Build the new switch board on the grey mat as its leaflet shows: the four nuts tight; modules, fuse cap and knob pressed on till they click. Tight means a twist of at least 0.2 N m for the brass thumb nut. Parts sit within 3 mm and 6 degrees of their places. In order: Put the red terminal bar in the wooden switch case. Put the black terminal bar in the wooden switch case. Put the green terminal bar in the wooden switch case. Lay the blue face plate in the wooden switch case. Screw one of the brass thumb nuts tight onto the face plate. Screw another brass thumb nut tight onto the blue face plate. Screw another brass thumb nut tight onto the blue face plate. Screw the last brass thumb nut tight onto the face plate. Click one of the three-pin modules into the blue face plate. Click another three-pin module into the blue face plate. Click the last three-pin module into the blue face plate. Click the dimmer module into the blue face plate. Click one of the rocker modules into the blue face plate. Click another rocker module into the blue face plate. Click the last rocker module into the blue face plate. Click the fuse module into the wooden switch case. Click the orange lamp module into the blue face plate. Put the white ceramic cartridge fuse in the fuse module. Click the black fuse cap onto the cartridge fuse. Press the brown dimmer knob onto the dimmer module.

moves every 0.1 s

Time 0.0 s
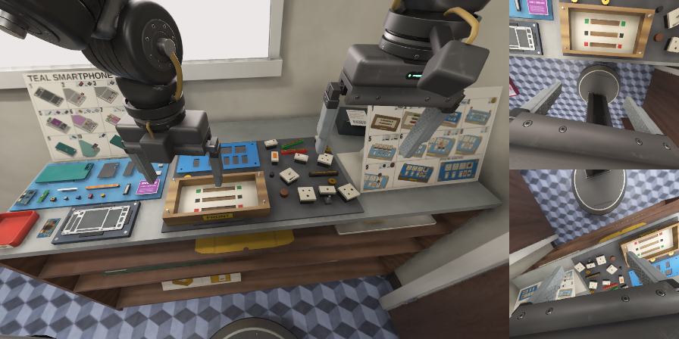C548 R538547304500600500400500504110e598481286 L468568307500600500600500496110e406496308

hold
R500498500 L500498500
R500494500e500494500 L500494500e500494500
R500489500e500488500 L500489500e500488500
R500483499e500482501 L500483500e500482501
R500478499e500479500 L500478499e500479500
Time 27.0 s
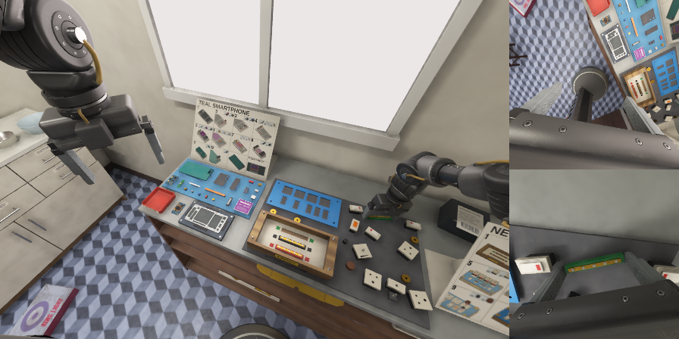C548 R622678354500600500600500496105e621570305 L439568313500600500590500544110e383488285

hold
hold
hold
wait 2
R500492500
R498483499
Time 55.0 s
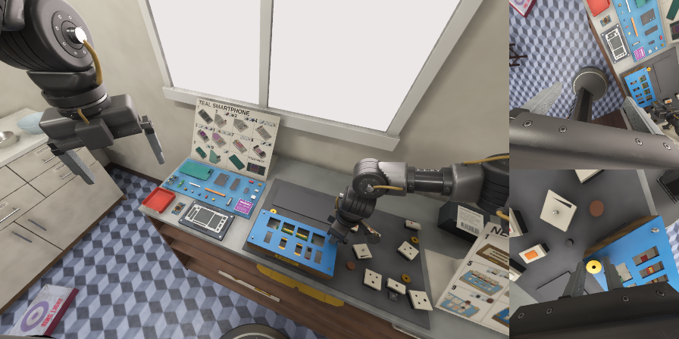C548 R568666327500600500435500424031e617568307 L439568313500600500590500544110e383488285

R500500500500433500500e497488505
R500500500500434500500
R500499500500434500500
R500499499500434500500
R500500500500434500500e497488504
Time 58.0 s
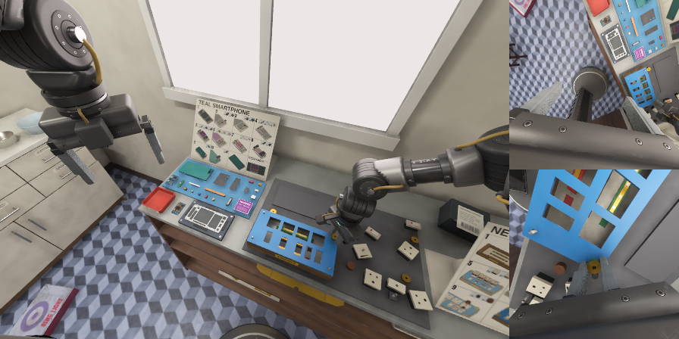C548 R568665327500600500465500594022e612557312 L439567313500600500590500544110e383488285

R500500500500550500500
R500500500500565500500
R500500500500565500500
R500500499500566500500
R500500499500567500500
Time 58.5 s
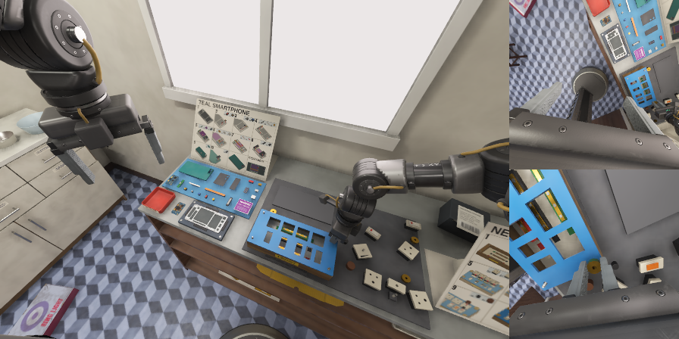C548 R568665327500600500566500575022e615562310 L439567313500600500590500544110e383488285

R500500499500566500500
R500500499500565500500e504508496
R500500499500565500500
R500500499500567500500
R500500499500566500500
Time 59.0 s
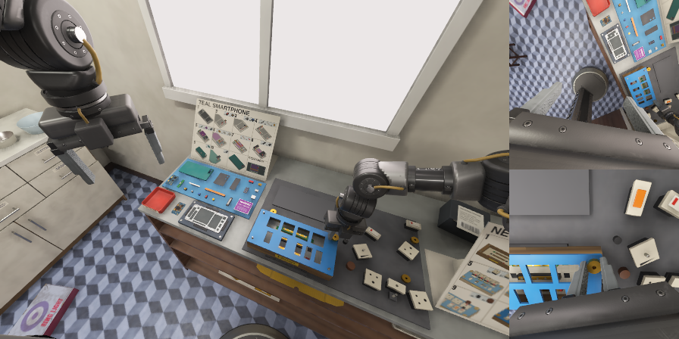C548 R568666327500600500596500473022e617567308 L439568313500600500590500544110e383488285

R499500499500566500500e502508497
R499500499500567500500
R499500499500566500500
R499500499500566500500
R499500499500566500500e499502500
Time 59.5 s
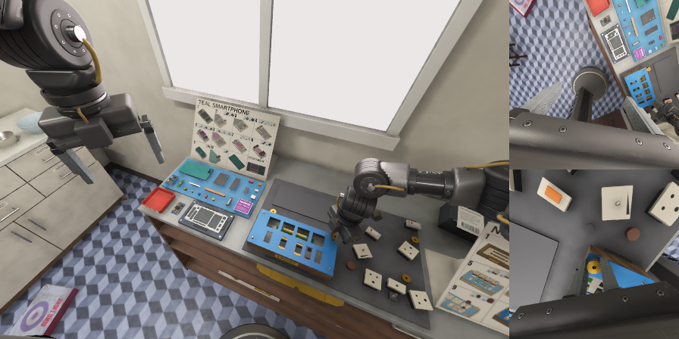C548 R568665327500600500517500401022e618572306 L439567313500600500590500544110e383488285

R499500500500565500500e498497502
R499500500500565500500
R499500500500567500500e499501500
R499500500500567500500e499499501
R499500500500566500500
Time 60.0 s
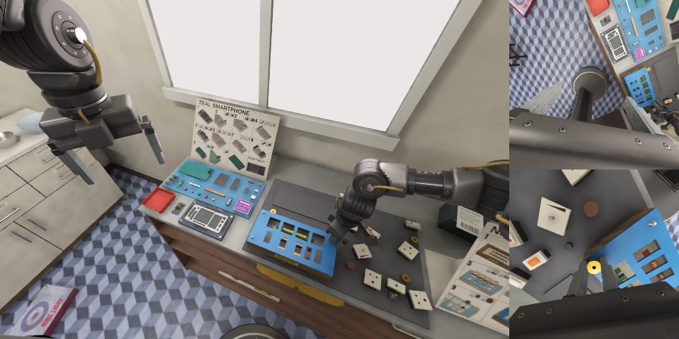C548 R568666327500600500419500441022e618571306 L439568313500600500590500544110e383488285

R499500500500564500500e500504499
R499500500500550500500
R499500500500533500514
R500500500500516500509
hold
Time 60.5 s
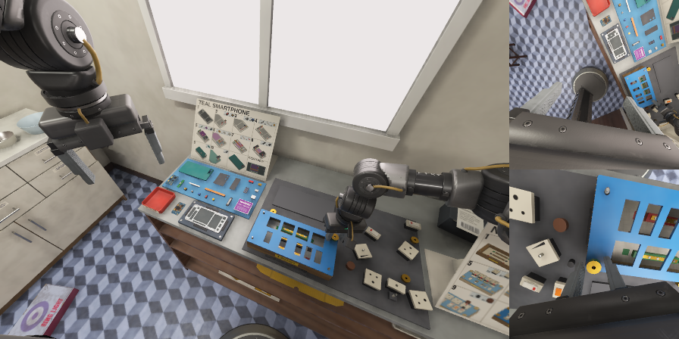C548 R568666327500600500400500501036e618573305 L439568313500600500590500544110e383488285

R500500500500501500500
R500500500
hold
R500500500500496500500
R500500500500475500500
R500500500500451500500
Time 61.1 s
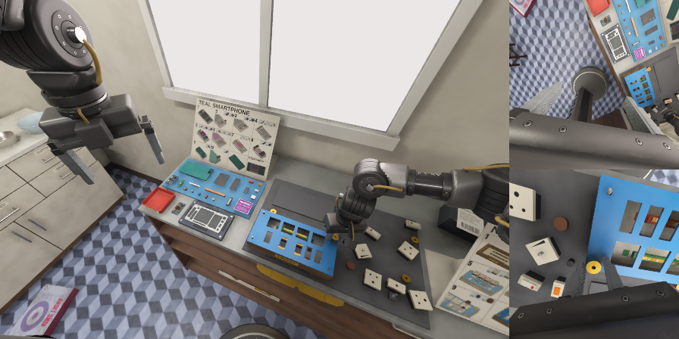C548 R568666327500600500401500490031e618573305 L439568313500600500590500544110e383488285

R500500500500437500500e498490504
R500499500500434500500
R500499500500434500500
R500500500500434500500
R500500500500434500500e496491505
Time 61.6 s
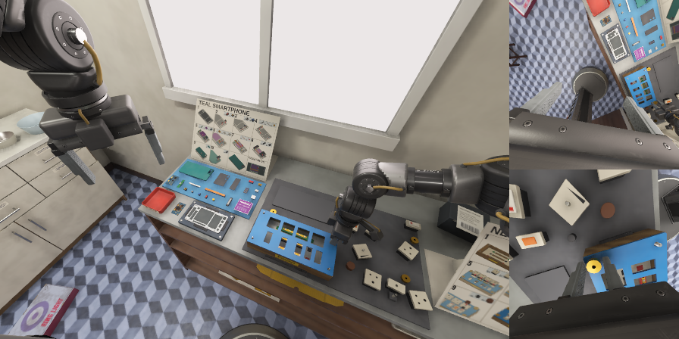C548 R568666327500600500464500407031e618569307 L439568313500600500590500544110e383488285

R500500500500434500500
R500499500500434500500
R500500499500434500500e498488504
R500500500500434500500
R500500500500434500500
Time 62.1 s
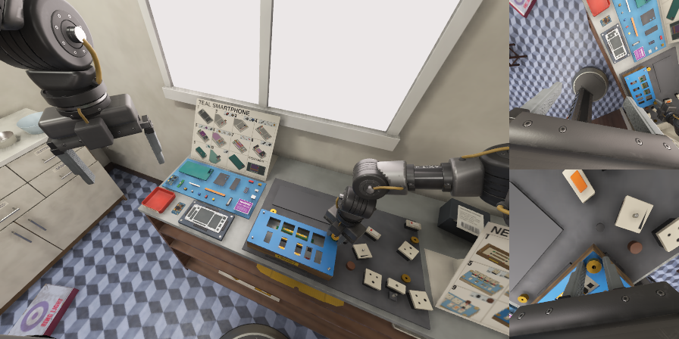C548 R568666327500600500568500427031e616564309 L439567313500600500590500544110e383488285

R500500500500434500500
R500499500500433500500e496489504
R500499500500434500500
R500500500500433500500
R500500500500434500500
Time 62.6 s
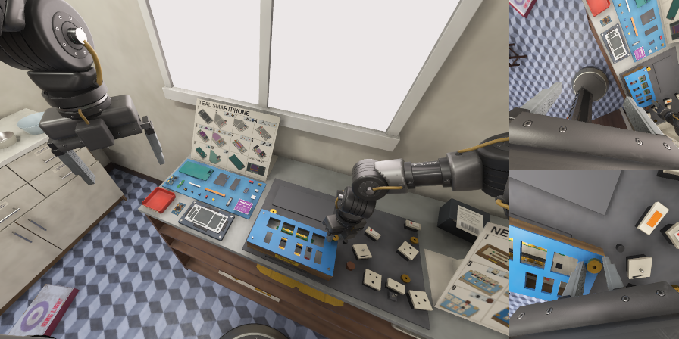C548 R568666327500600500598500519031e614560311 L439568313500600500590500544110e383488285

R500500500500434500500e499498501
R501500500500435500500
R501500499500435500500e501502499
R500499500500434500500
R500500499499434500500e501503499
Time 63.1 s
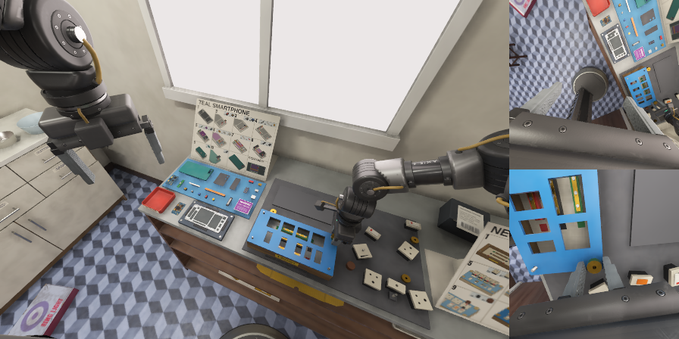C548 R568666327500600500514500599031e613558312 L439567313500600500590500544110e383488285

R500500500500434500500
R500500500500437500500
R500500500500449500500
R500500500499464500483
R500500500499481500500
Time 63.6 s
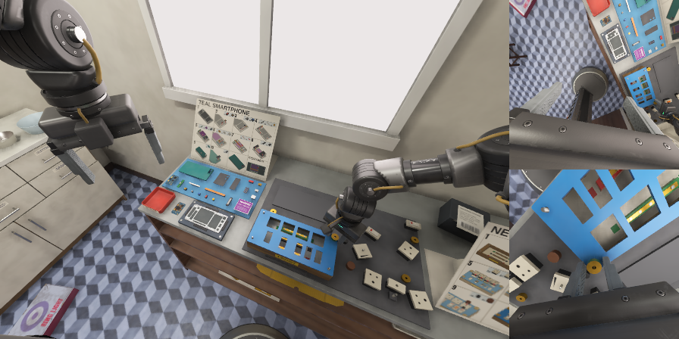C548 R568666327500600500429500571029e612557312 L439567313500600500590500544110e383488285

hold
hold
hold
hold
R500500500500525500500
R500500500500550500500
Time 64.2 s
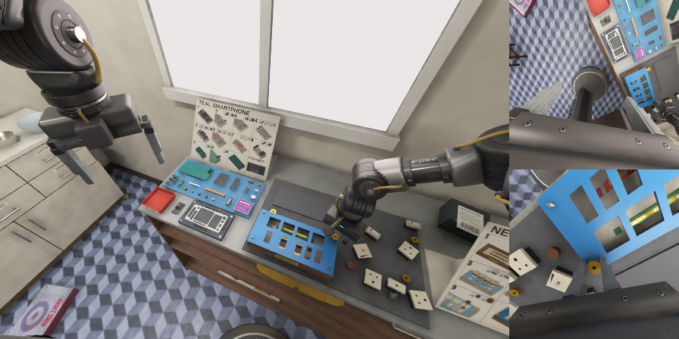C548 R568666327500600499431500573022e612557312 L439567313500600500590500544110e383488285

R500500500501565500500
R500500500501566500500
R500500500500567500500
R500500500500566500500
R500500500500567500500e504508496
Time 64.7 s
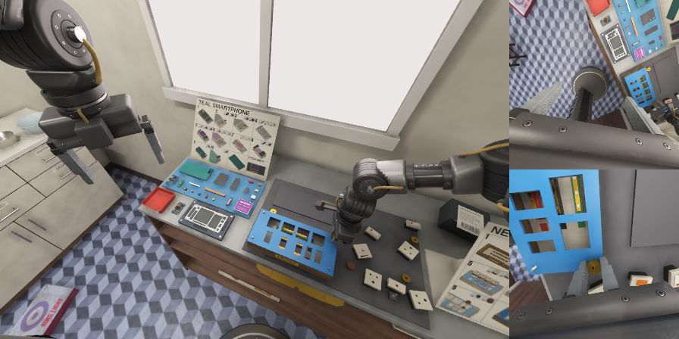C548 R568666327500600500535500594022e616563310 L439567313500600500590500544110e383488285

R500500500500566500500
R500500500500565500500
R500500500500566500500
R500500500500566500500
R500500499500566500500e501506498
